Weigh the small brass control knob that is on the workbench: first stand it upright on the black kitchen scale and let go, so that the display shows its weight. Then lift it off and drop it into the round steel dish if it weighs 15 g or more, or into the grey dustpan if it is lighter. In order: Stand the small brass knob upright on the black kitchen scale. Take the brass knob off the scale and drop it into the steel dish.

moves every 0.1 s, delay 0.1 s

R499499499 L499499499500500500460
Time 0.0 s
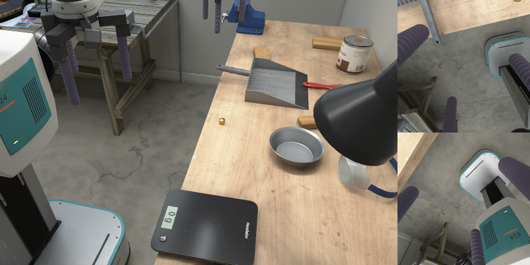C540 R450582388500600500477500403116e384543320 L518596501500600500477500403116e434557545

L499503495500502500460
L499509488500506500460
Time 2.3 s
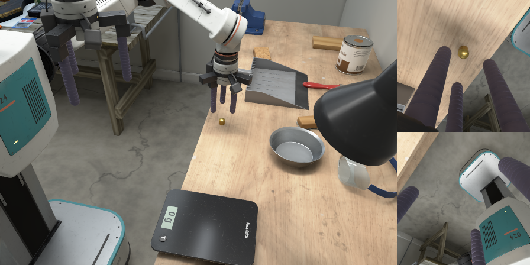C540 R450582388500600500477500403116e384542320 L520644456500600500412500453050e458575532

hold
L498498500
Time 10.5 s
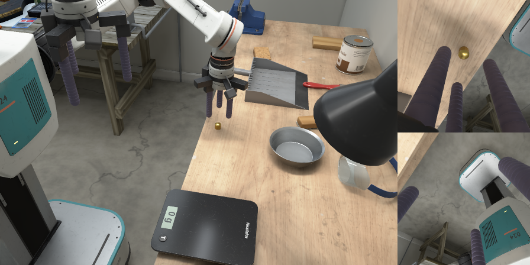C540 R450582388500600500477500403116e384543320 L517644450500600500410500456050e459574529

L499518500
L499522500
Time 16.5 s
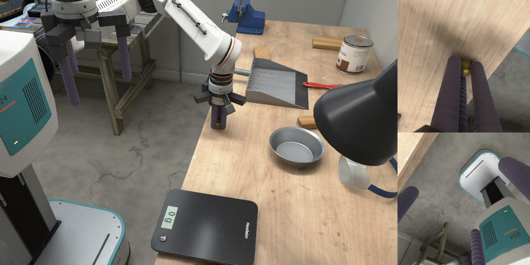C540 R450582388500600500477500403116e384543320 L517657450500600500410500456017e461580530

L499483500
L498473495
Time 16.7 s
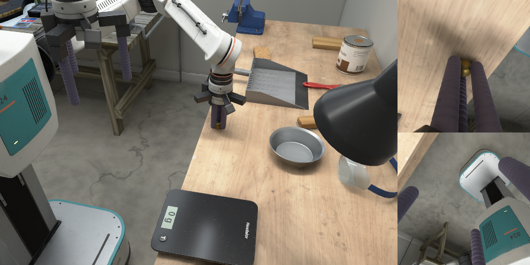C540 R450582388500600500477500403116e384543320 L517656450500600500410500456017e461579530

L497467485500501500500e500487487
L496470471e505488476
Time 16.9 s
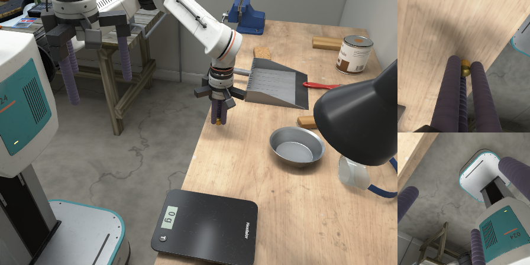C540 R450582388500600500477500403116e384543320 L516650450500600500410500456017e460576529

L494482456500501500500e510489464
L493492447500501500500e512492457
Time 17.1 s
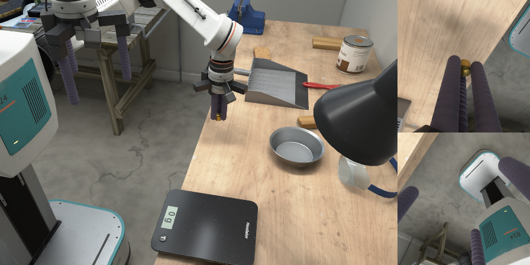C540 R450581388500600500477500403116e384543320 L516644444500600500410500457017e460573525

L493498445500501499500e511496455
L493499445499501499500e510499454
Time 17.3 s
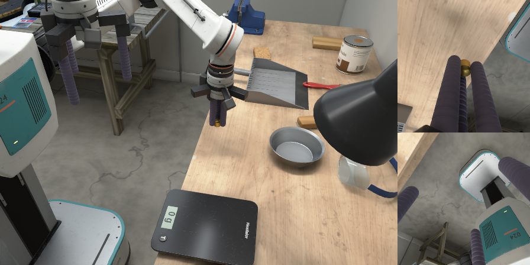C540 R450581388500600500477500403116e384542320 L514642432499600500409500458017e463571515

L493498446499501500500e508500453
L493498446499501500500e506502451
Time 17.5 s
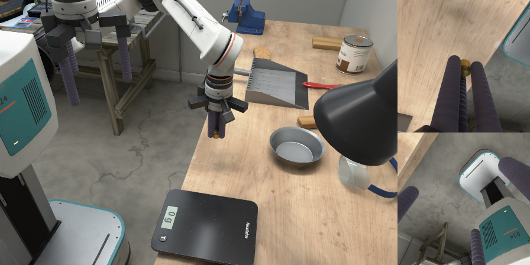C540 R450582388500600500477500403116e384543320 L513642419500600500409500459017e465570505

L493499446499501499500e504504451
L493500446499501499500e502506449
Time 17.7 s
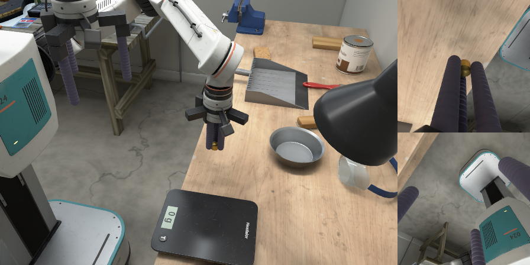C540 R450582388500600500477500403116e384543320 L512642407499600500409499459017e466570494

L493499446499501499500e500509447
L493499448499501499500e497511448
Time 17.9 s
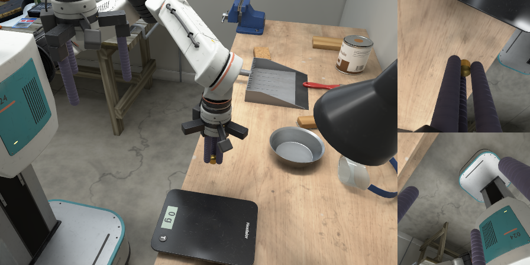C540 R450581388500600500477500403116e384542320 L510642395499600500408500460017e466571482

L494499451499501499500e494513450
L494501456499501499500
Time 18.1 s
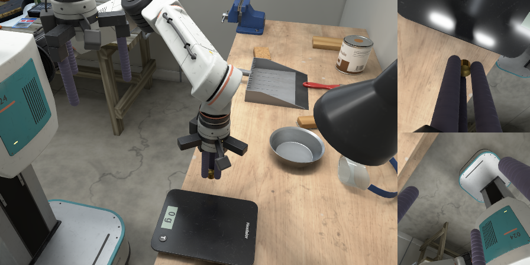C540 R450582388500600500477500403116e384543320 L509642383500600500408500461017e465573471

L495504464
L497507475500501500500
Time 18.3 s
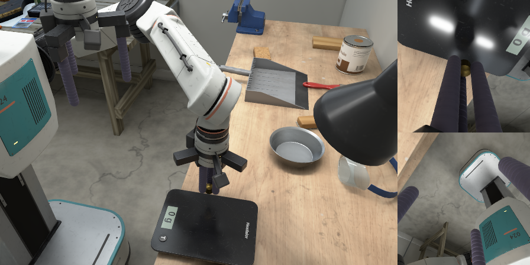C540 R450582387500600500477500403116e384543320 L507642372500600500408500461017e463576460

L499511487
L500510496499501499500
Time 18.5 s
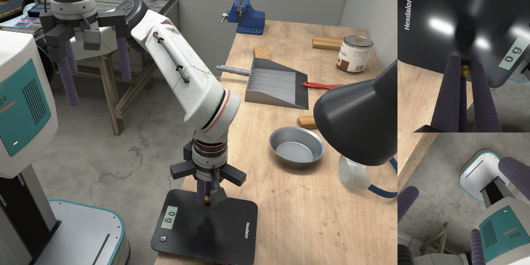C540 R450582387500600500477500403116e384543320 L506644366499600501407500462017e461578453

hold
L499499502
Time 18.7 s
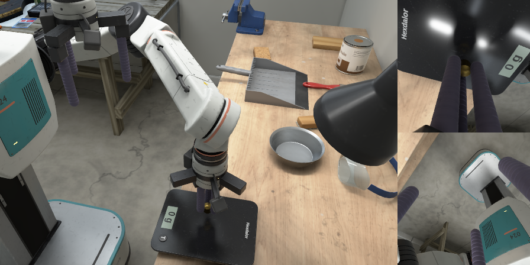C540 R450582387500600500477500403116e384543320 L507647364500600500407500463017e461580452

hold
hold
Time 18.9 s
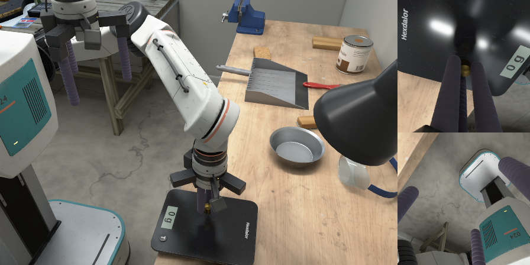C540 R450582388500600500477500403116e384543320 L507647365500600500407500463017e461579452

hold
hold
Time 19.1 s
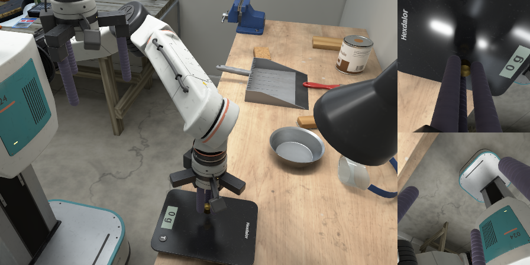C540 R450582387500600500477500403116e384543320 L506647364500600500407500463017e461579452

hold
L499503502
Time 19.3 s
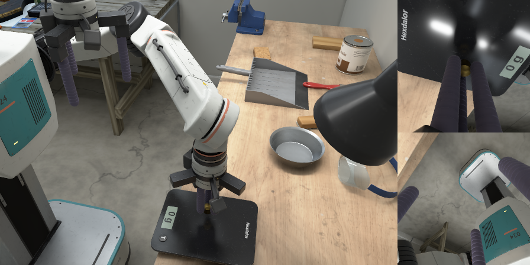C540 R450582387500600500477500403116e384543320 L506647364500600500407500463017e461579452

L499507501
L499510501
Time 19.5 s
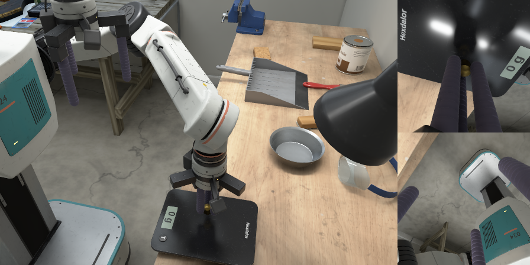C540 R450582388500600500477500403116e384543320 L506648365500600500407500463017e461580452

L499510501
L500507502
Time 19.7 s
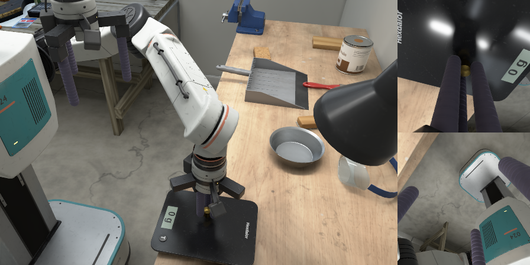C540 R450582387500600500477500403116e384543320 L506651364500600500407500463017e461581452

L499503502
hold
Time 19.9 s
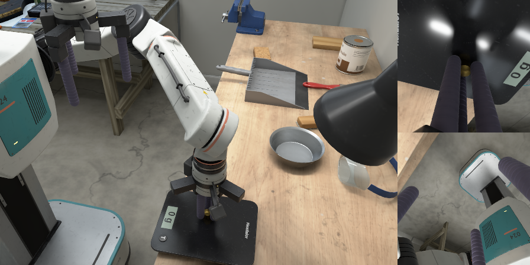C540 R450582387500600500477500403116e384543320 L507652364500600500407500463017e462581452

L499499501
hold
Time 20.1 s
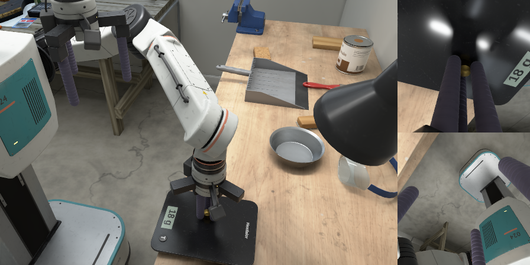C540 R450582388500600500477500403116e384543320 L506652365500600500407500463017e462581453

hold
hold
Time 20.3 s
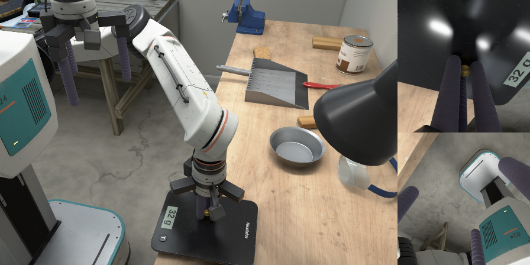C540 R450582388500600500477500403116e384543320 L506652364500600500407500463017e462581452

hold
L499499502
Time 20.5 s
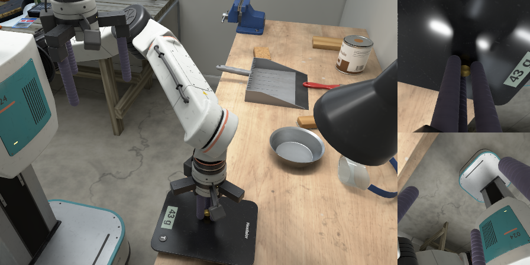C540 R450582387500600500477500403116e384543320 L506652364500600500407500463017e462581452

Le502506500
L500499502
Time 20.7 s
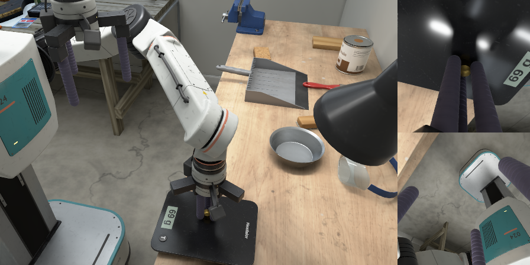C540 R450582387500600500477500403116e384543320 L506652365500600500407500463017e462581453

L500499502
hold
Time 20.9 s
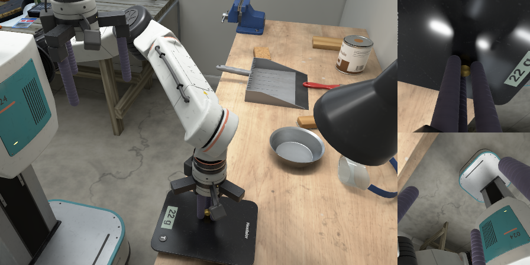C540 R450582388500600500477500403116e384543320 L507652365500600500407500463017e462582453

hold
L499499501500500500533
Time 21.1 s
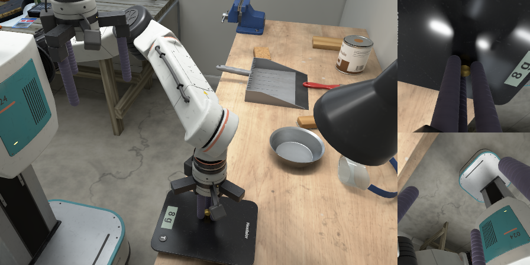C540 R450582387500600500477500403116e384543320 L507652365500600500407500463017e462582453

hold
hold
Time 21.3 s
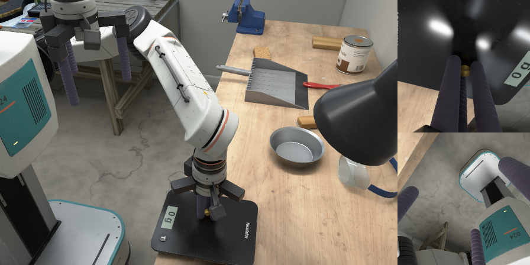C540 R450582388500600500477500403116e384543320 L507652365500600500407500463017e462582453

hold
hold
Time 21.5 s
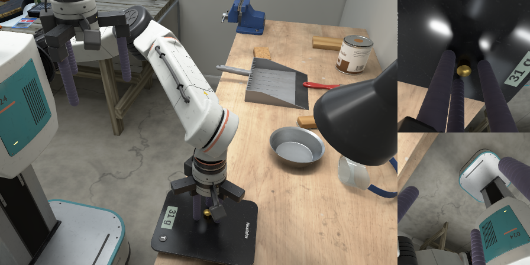C540 R450582387500600500477500403116e384543320 L507652365500600500407500463049e462582453

hold
L499494502
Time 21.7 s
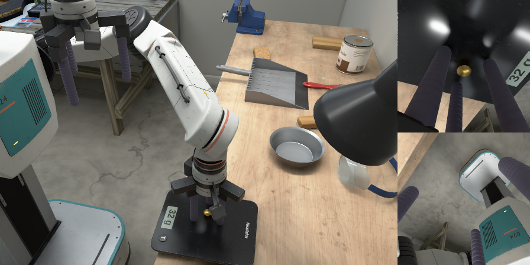C540 R450582388500600500477500403116e384543320 L507652365500600500407500463050e462582453

L499486502
L499481501
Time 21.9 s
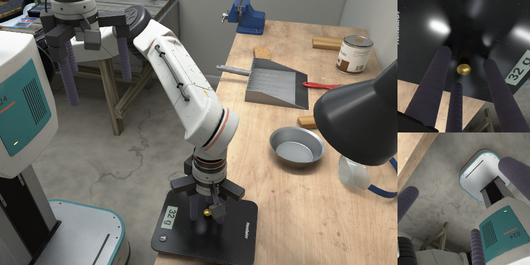C540 R450582387500600500477500403116e384543320 L507651365500600500407500463050e462582453

L498482501
L499488501
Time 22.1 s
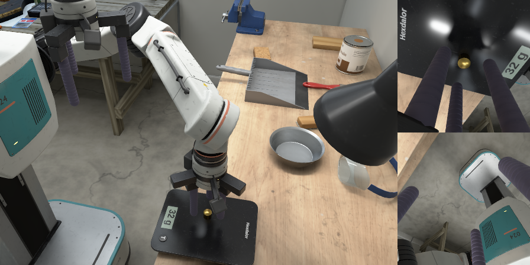C540 R450582388500600500477500403116e384543320 L507647365500600500407500463050e461580453

hold
hold
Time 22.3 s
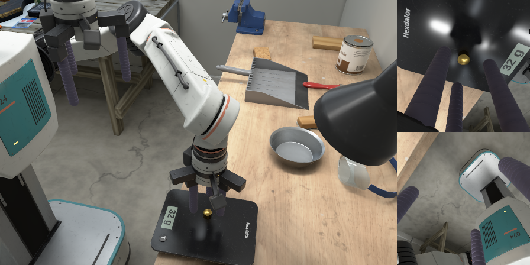C540 R450582388500600500477500403116e384543320 L506645365500600500407500463050e461579452

L499499502
hold
